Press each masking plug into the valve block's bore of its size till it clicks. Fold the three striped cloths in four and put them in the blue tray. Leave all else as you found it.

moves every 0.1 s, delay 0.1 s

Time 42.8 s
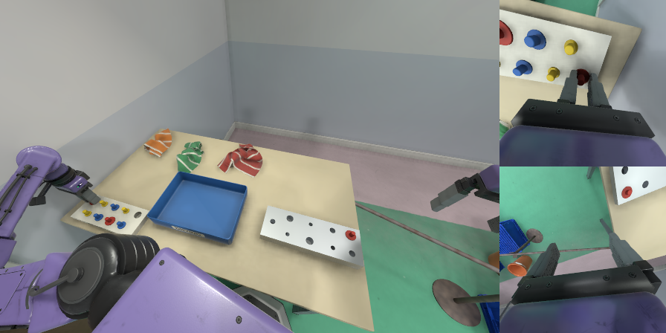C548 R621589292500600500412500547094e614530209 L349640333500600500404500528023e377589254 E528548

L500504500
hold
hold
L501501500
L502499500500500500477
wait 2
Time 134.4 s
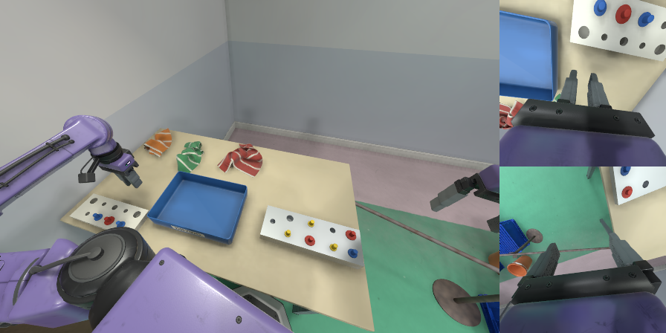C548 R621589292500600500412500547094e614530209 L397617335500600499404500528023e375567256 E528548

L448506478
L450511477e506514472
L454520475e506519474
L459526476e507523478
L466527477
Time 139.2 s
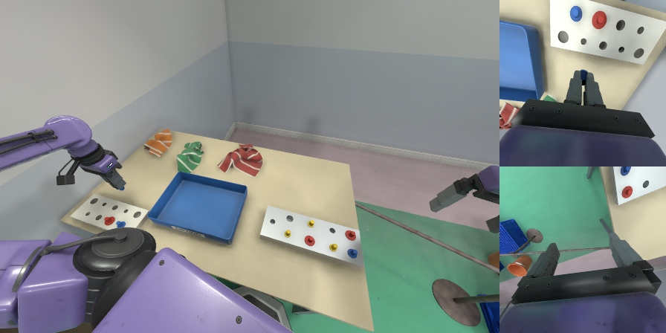C548 R621590292500600500412500547094e614531209 L390617335499600500404499528011e384540255 E528548

L557498515
L557498513
L558498511
L558498510
L559499507e501509535
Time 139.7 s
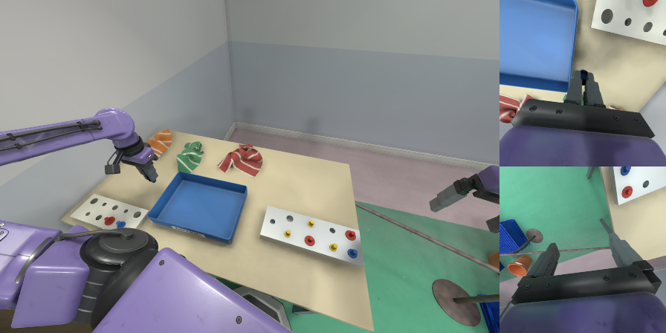C548 R621590292500600500412500547094e614531209 L415616342499600500404500528011e384538268 E528548

L559499505e497522538
L559499502e493538542
L558499500e493553547
L558500496e499565552
L558500493e508572555
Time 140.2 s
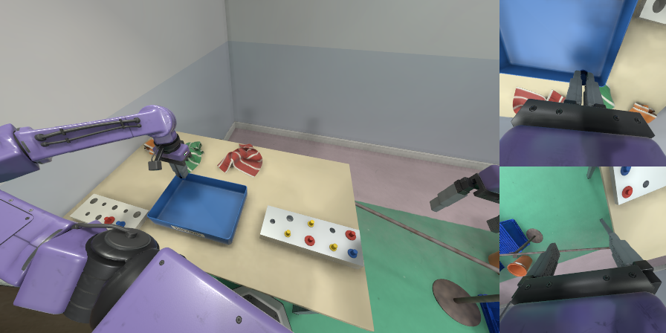C548 R621590292500600500412500547094e614530209 L442615344500600500404500528011e383550287 E528548

L558500489
L558500486e530560553
L557500483e537545548
L558500483e541527545
L557500482e544512541
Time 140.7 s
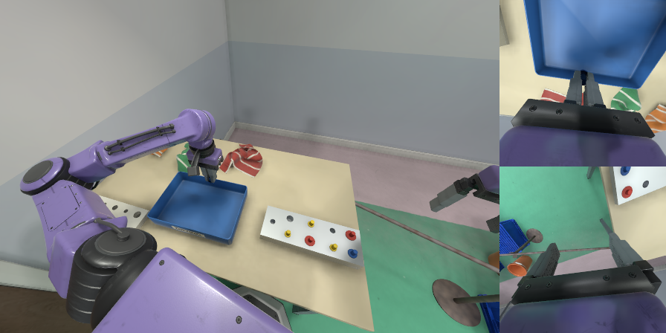C548 R621590292500600500412500547094e614530208 L468615339500600500404500528011e392578310 E528548

L557500482e547504538
L556500482e550503534
L556501482e551505530
L556501481e554504526
L556501481e555502522
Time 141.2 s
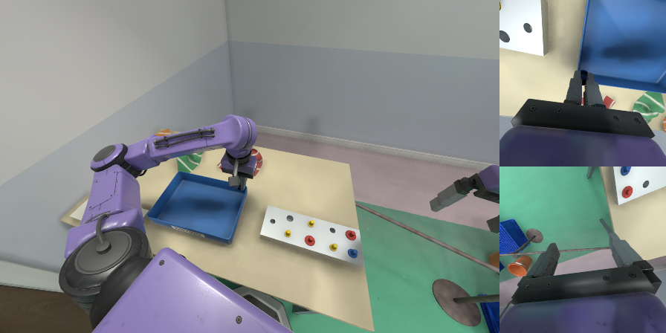C548 R621590292500600500412500547094e614530209 L494615331499600500404499528011e414582328 E528548

L556501481e556501518
L556502481e557502513
L556502480e559502508
L556502480e558501504
L556503480e557502500
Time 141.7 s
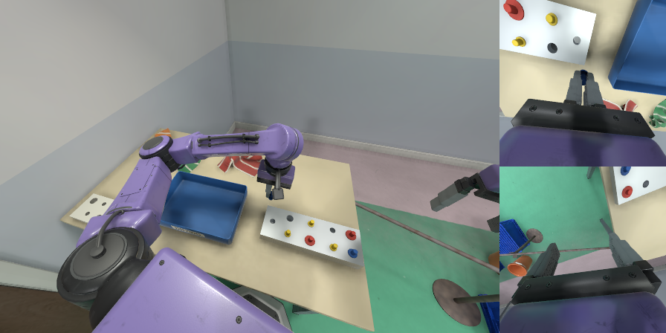C548 R621590292500600500412500547094e614530209 L520616322499600500404499528011e440582336 E528548

L556503480e556502496
L556502480e555500492
L555503479e553502488
L555505479e552503484
L553508479e551506480
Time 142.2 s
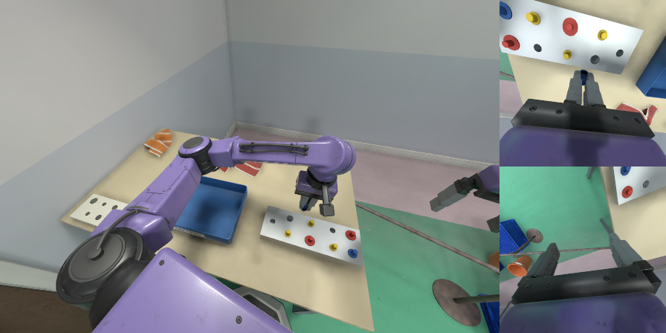C548 R621590292500600500412500547094e614530209 L545617313499600501404499528011e466581333 E528548

L547512481e545508479
L539515482e535512480
L529515486e524512484
L521513490e518510487
L512508495
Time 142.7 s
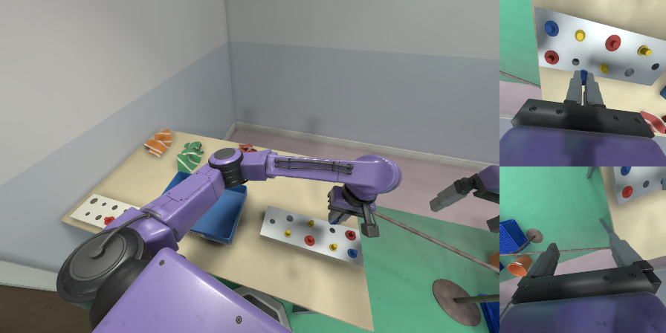C548 R621590292500600500412500547094e614530209 L565622304499600501404499528011e486584324 E528548

hold
hold
hold
hold
hold
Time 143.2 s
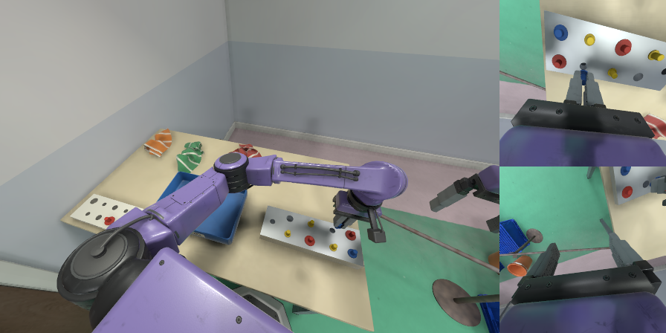C548 R621590292500600500412500547094e614531209 L568624303500600500404500528011e488586323 E528548

L499501500
L499503500
L498505500
L498506499
L499507499
L499507499
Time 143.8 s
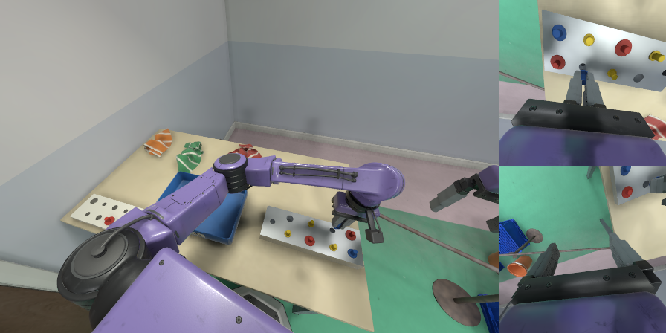C548 R621590292500600500412500547094e614531209 L568626303500600500404500528011e488587323 E528548

L500507500
L500507500
L500507500
L500506500
L500505500e500508498
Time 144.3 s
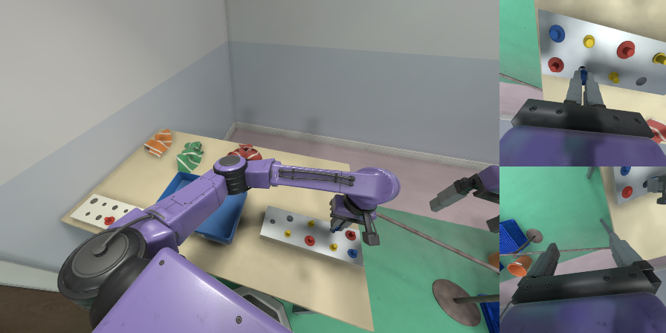C548 R621590292500600500412500547094e614531209 L568629303500600500404500528011e487589323 E528548

L500505500e500508498
L500504499e500504499
L500504500e499502500
L499504500
L499504500
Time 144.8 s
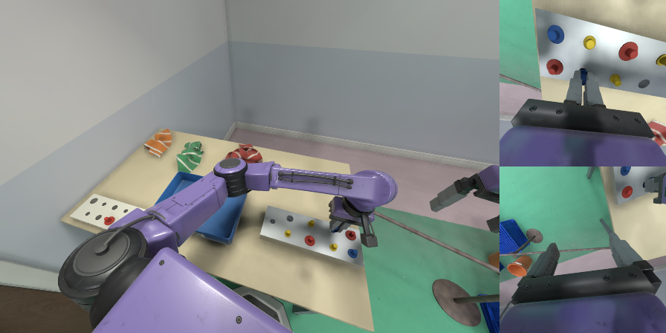C548 R621590292500600500412500547094e614530209 L568631303500600500404500528011e487590322 E528548

L500504500
L500504500
L500504500
L500504500
L500504500
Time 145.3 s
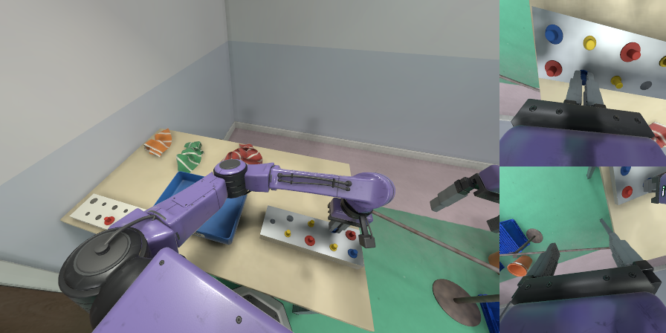C548 R621590292500600500412500547094e614530209 L568633303500600500404500528011e487592322 E528548

hold
hold
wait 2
L499501500
L499502500
L499503500
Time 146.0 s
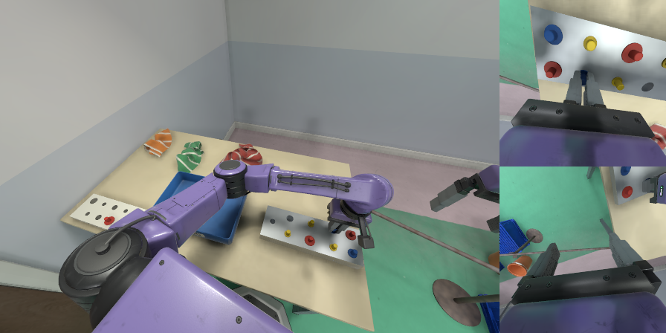C548 R621590292500600500412500547094e614530209 L568634303500600500404500528011e487592322 E528548

L499504500
L499504500
L499504500
L499505500
L499506500
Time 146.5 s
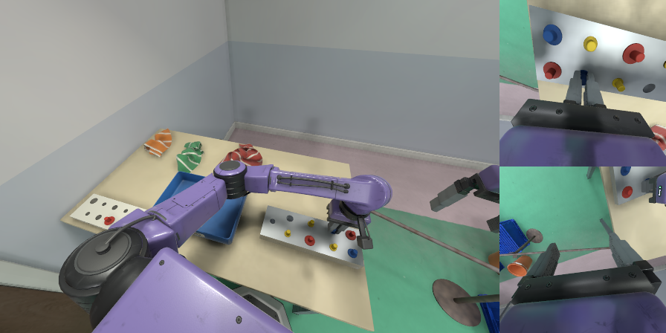C548 R621590292500600500412500547094e614530209 L568635303500600500404500528011e487593322 E528548

L499507500
L499508500
L499510500e500509497
L499511500
L499512500
L499513500
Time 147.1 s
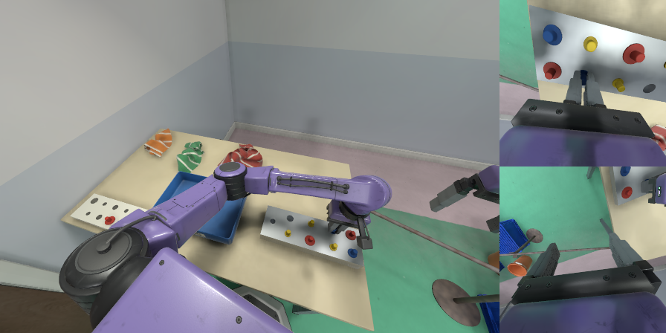C548 R621590292500600500412500547094e615531209 L568635303501600500404501528011e487594322 E528548

L499513500499500501500
L499515500
L499516500
L499517500
L501501501
L500501501
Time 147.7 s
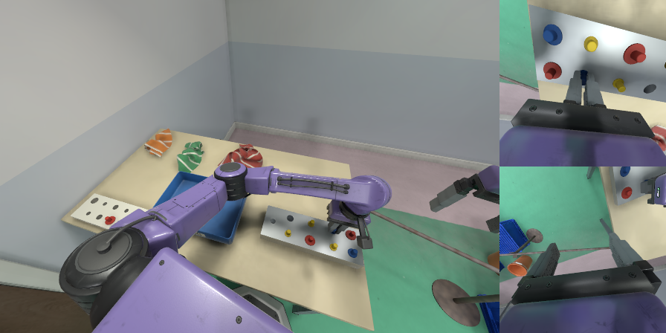C548 R621590292500600500412500547094e615531209 L569635303501600500404501528011e487594322 E528548

hold
hold
hold
L500501501500500500500
L499501500
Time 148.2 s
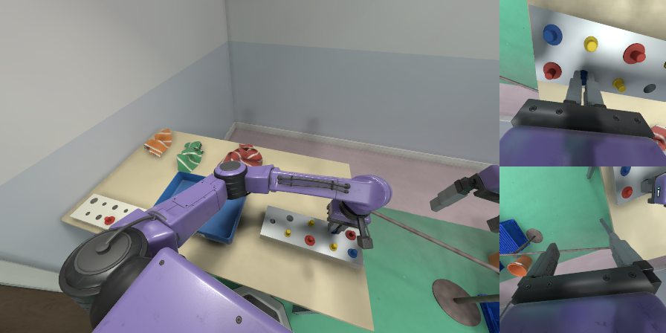C548 R621590292500600500412500547094e614530209 L568635303500600500404500528011e487593322 E528548

L499500500
hold
L499499500
L499498500
hold
hold
R499500500
hold
hold
L499500500
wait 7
L499500500500500500515
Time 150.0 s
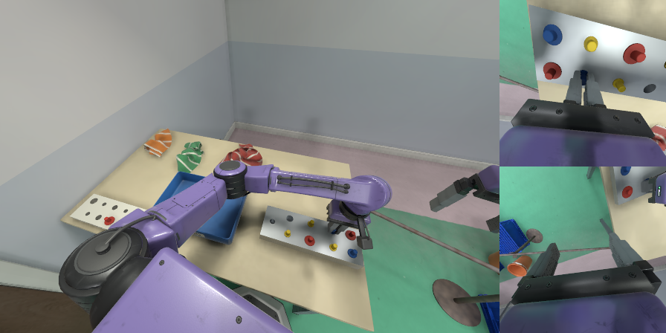C548 R621590292500600500412500547094e614530209 L568635303500600500404500528011e486593322 E528548

hold
hold
hold
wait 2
L500499500
L500493500
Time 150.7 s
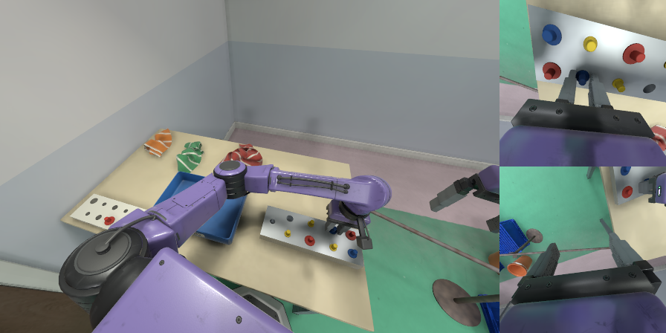C548 R621590292500600500412500547094e614530209 L568635303500600500404500528026e486593322 E528548

L500484500
L497473501e500482505
L493465503500501501500e496479507
L485464508500503501500e489478511
L477468512500503500500e480481515
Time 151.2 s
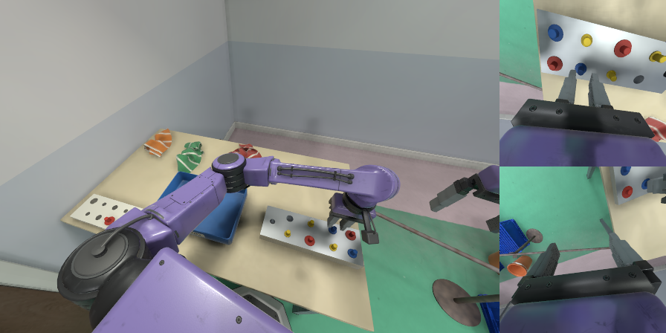C548 R621590292500600500412500547094e614531209 L566625303500600500404500529026e486587324 E528548

L474476514500503500500e477487515
L475484513e477491513
L483492509e485495508
L492496504500501501500
L498499501
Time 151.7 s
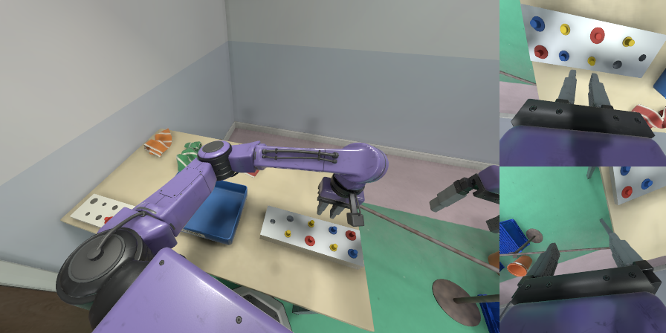C548 R621590292500600500412500547094e614530209 L557617308500600500405500532026e478581329 E528548

hold
hold
hold
B500500507
B500500523
L499500500 B500500542
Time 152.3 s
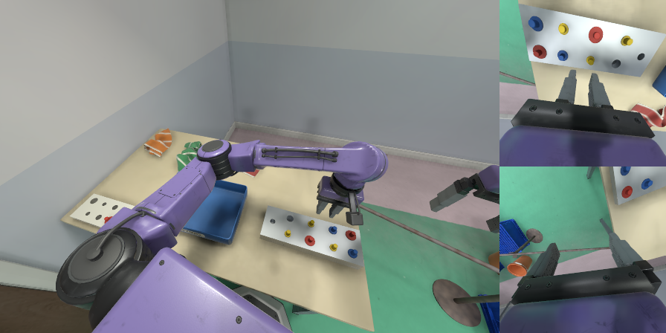C548 R621590292500600500412500547094e614530209 L556616309499600500405499533026e477581330 E528548

R498500502 B500500554
L497500502 B500500557
B500500550
B500500535
L501500498 B500500515
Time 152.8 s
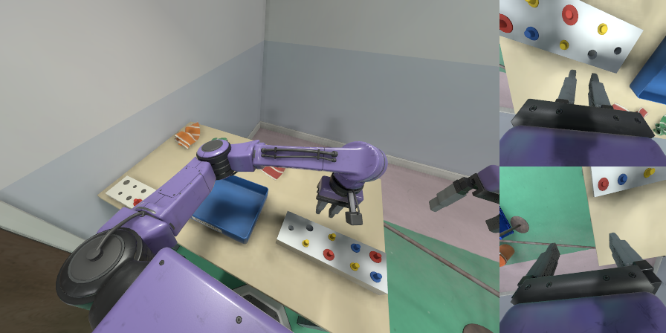C548 R621590292500600500412500547094e615530208 L556616309500600500405500533026e477581329 E528548

R502500498 L502500498500500500500
hold
hold
hold
hold
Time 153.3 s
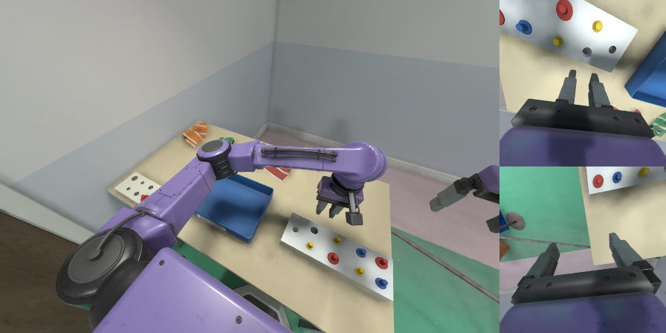C548 R621590292500600500412500547094e614530209 L556616309500600500405500533026e477581330 E528548

L493500503
L486500507
L476500513500501500500e477501509
L468500517e467503511
L458500521500502500500e457504512
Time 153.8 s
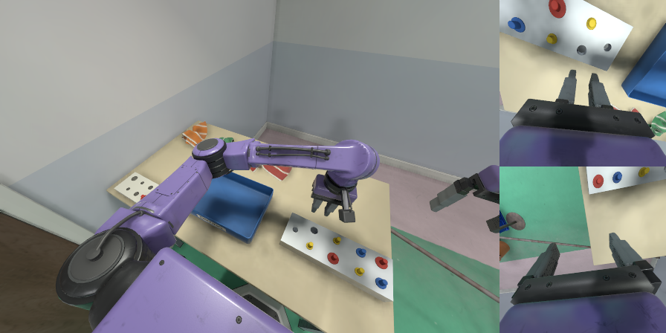C548 R621590292500600500412500547094e614530209 L552616311500600500406500533026e473581332 E528548

L452499524500502500500e450504511
L448499526500502500500e447505508
L447500526500502501500e444505505
L446500526500503501500e444503501
L446500526e445502497
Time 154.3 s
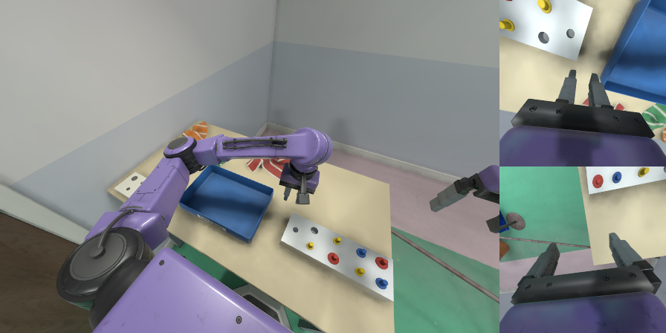C548 R621590292500600500412500547094e614530209 L531616321501600500407501536026e451583336 E528548

L446500525500502501500e445502493
L446500525500502501497e446503489
L446500524500503501500e448502486
L446500524e447501482
L445500524500502500500e448498478
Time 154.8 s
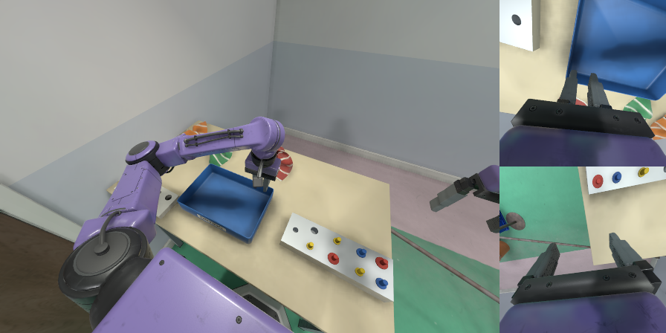C548 R621590292500600500412500547094e614530209 L507616333500600500408500539023e426585332 E528548

L445500524500502500500e449492475
L445500523500502501500
L445500521500502501500
L444500517500502501500
L443501514
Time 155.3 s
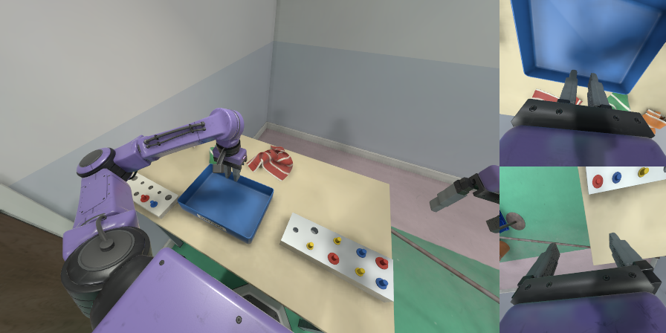C548 R621590292500600500412500547094e614530209 L482616344501600500409500542023e403581321 E528548

L442501509500501500500
L441501505500501500500
L441501502500502500500
L441501499
L441502497
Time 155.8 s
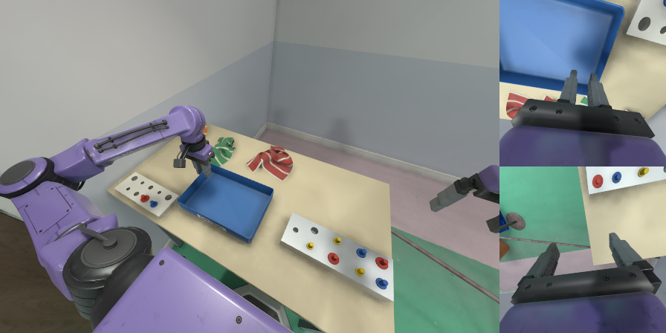C548 R621590292500600500412500547094e614530209 L455617348501600500410501545023e385571302 E528548

L441503495500501501500
L442503493500502501500
L442503492
L443506490
L444509488
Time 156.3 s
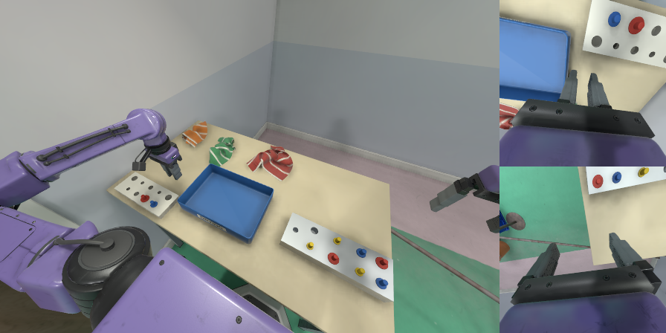C548 R621590292500600500412500547094e614530209 L429618346500600500412500547023e377563279 E528548

L447517485500501500500
L451524484
L459527484
L466526485
L475521488
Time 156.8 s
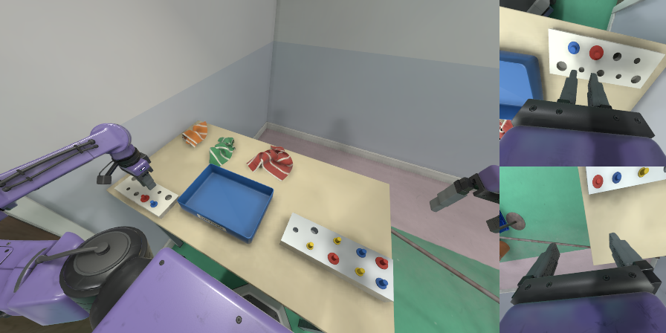C548 R621590292500600500412500547094e614530209 L405626339501600500412501548023e376563261 E528548

L482516491
L490508495
hold
hold
L501500500
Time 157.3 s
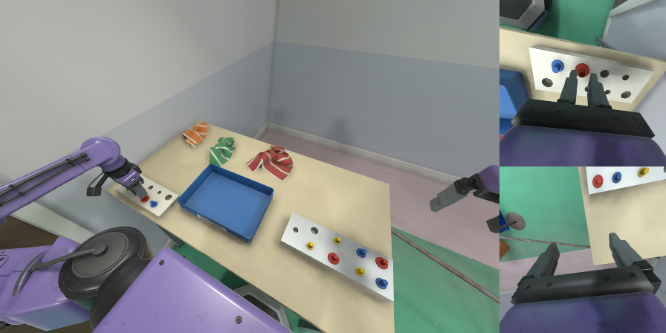C548 R621590292500600500412500547094e614530209 L397633336501600500412500548023e376564255 E528548

hold
L501501500
L501507500
L501513500499499501500
L501515500
L500514500
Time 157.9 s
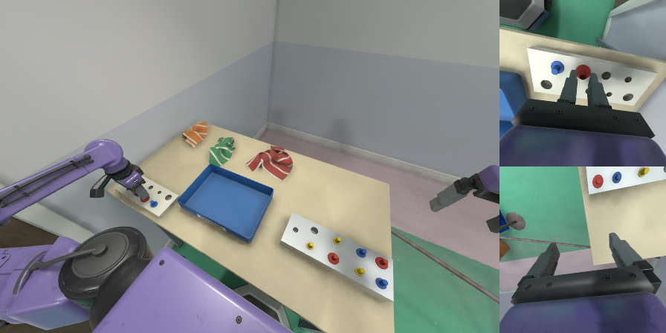C548 R621590292500600500412500547094e614530209 L398636336500600500412500547023e376564256 E528548

L500510500
L500507500
hold
hold
L500500500
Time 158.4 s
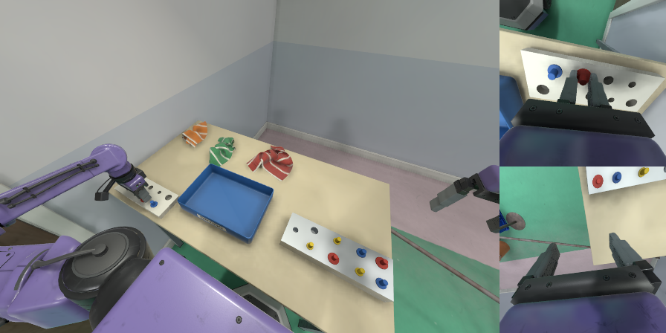C548 R621590292500600500412500547094e614530209 L398640336500600499412500547023e375565257 E528548

L500500500500500500477
hold
hold
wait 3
L500494500501501500500
L500488500
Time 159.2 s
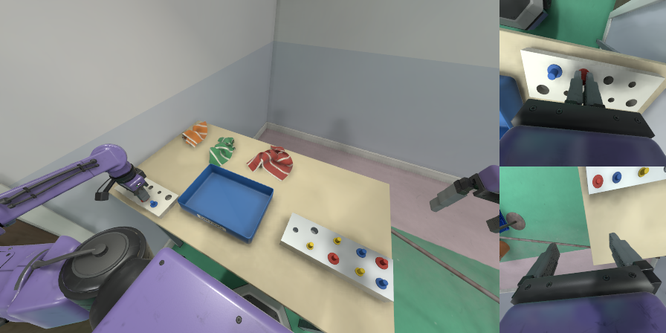C548 R621590292500600500412500547094e614530209 L398640336500600499412500547009e375565258 E528548

L500484500
L501484500
L501483502
L503482506500500499500
L508478511
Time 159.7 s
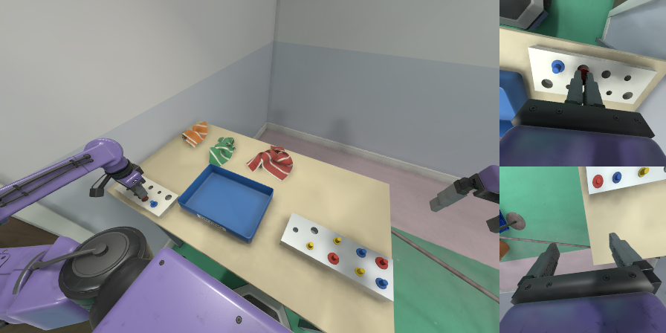C548 R621590292500600500412500547094e614530209 L398633336500600500412499548009e376564256 E528548

L515474516
L526471520
L537472522
L546477520
L552483518
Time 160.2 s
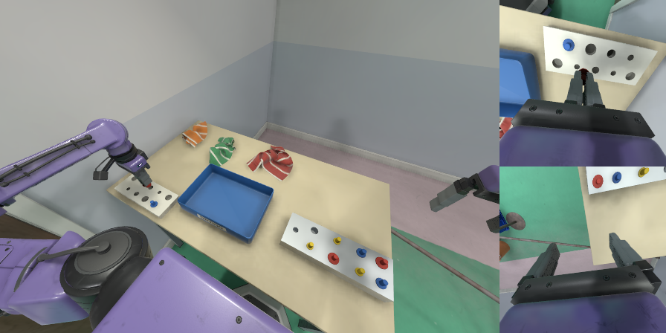C548 R621590292500600500412500547094e614530209 L407622343500600500412500548009e376561265 E528548

L555489515
L556493513
L556496511
L557497509
L558498507
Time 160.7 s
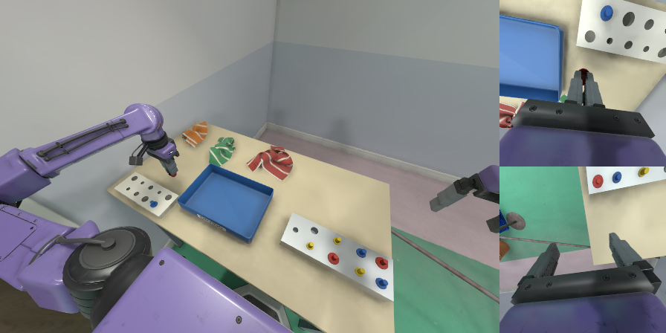C548 R621590292500600500412500547094e614530209 L431616350500600500412500548009e378564284 E528548

L558498505
L558498503
L558498501
L558498498
L557498494
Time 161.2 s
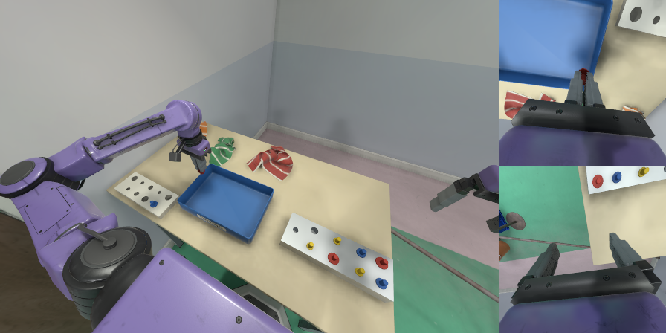C548 R621590292500600500412500547094e614530209 L458615352500600500412500548009e388574306 E528548

L557499489
L556499485
L554500480
L552499476
L551500473
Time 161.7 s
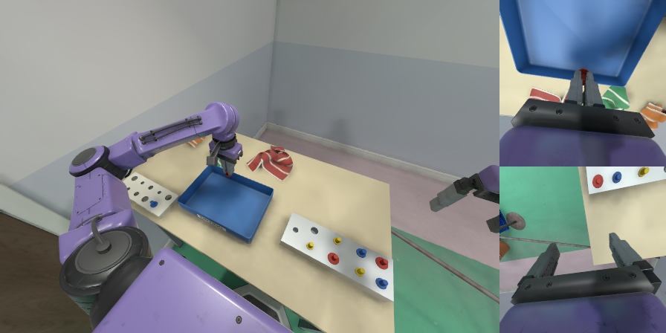C548 R621590292500600500412500547094e614530209 L483615347500600500412500548009e405580323 E528548

L550500471e543502522
L550501471e546502520
L549501470e547503517
L549501470e548501514
L549502469e550501511
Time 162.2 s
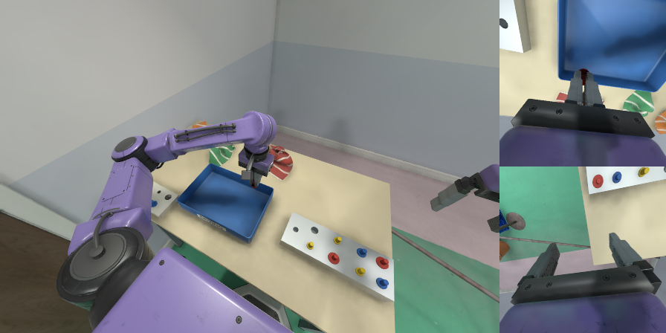C548 R621589292500600500412500547094e614530209 L506615334500600500412499548009e425580333 E528548

L548503469e552499508
L548503468e552499505
L548503468e551499502
L548504468e554498498
L548505468e551500495
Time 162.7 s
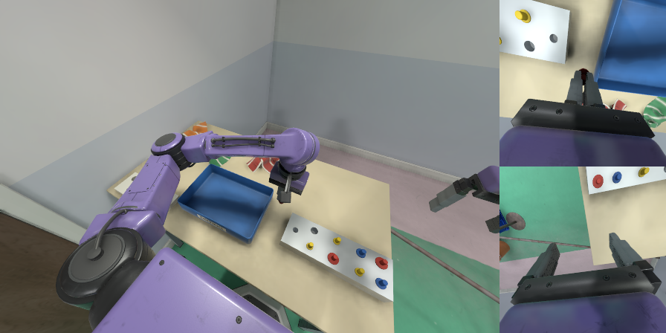C548 R621590292500600500412500547094e614531209 L528617320500600501412499548009e448580336 E528548

L546507468e551503491
L541509471e545506489
L534512474e536508489
L526512480
L518509486
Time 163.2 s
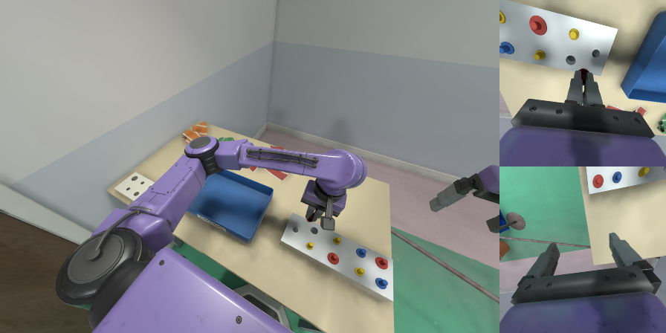C548 R621590292500600500412500547094e614530209 L548620306500600501412499548009e470581332 E528548

L510505492
hold
hold
hold
L500501500
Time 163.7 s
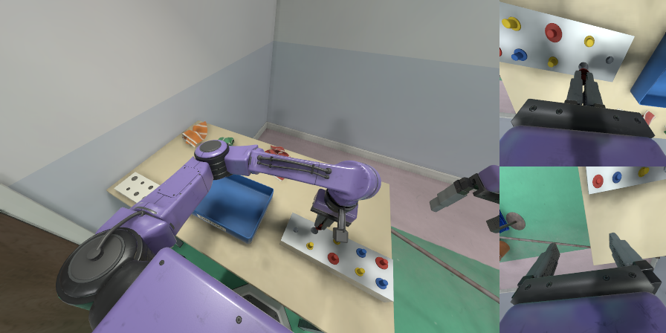C548 R621590292500600500412500547094e614530209 L553623302500600500412500548009e475582330 E528548

L500503500
L500505501
L500506501
L500506501499499501500
L499506500
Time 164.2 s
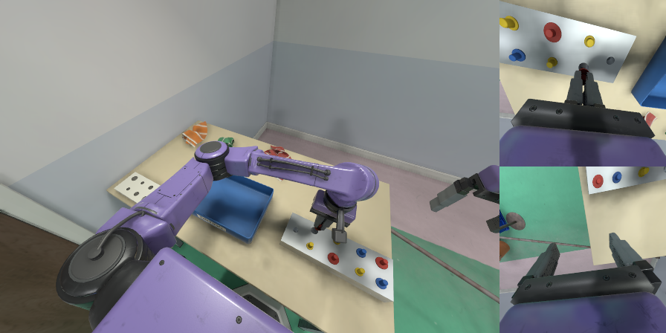C548 R621590292500600500412500547094e614530209 L553624302500600500412500548009e475582330 E528548

L499506500500500500500e500507499
L500507500
L500507500
L500507500500500500500
L500507500
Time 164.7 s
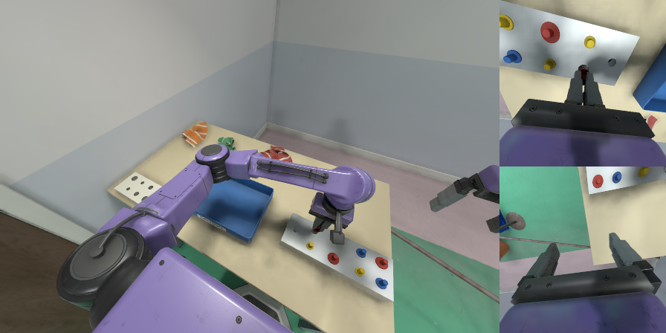C548 R621590292500600500412500547094e614530209 L553627302500600500412500547009e475585330 E528548

L500506500
L500506500
L500505500
L500505500
L500504500
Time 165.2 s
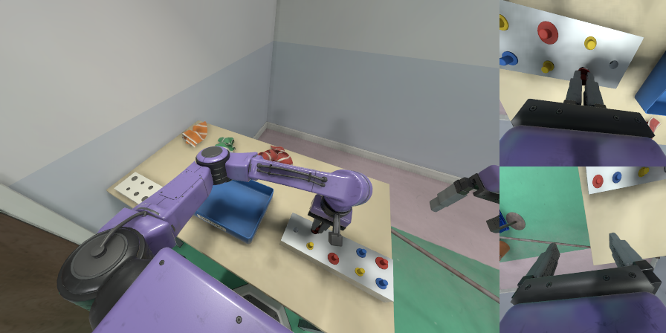C548 R621590292500600500412500547094e614530209 L553630302500600500412500547011e475587330 E528548

L499504500
L499504500
L499504500
L500504500e499506499
L500504500e501507498
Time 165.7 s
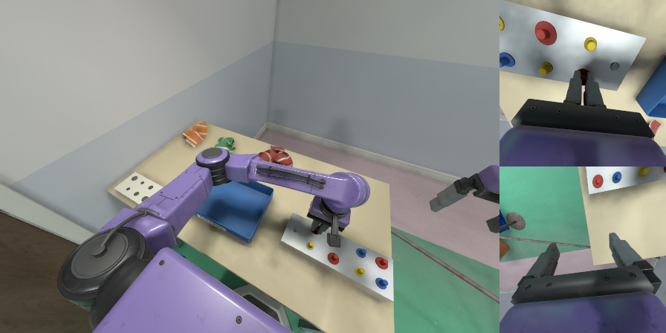C548 R621590292500600500412500547094e614530209 L553632302500600500412500547011e474588330 E528548

L500504499
L500504499
L500505499
hold
hold
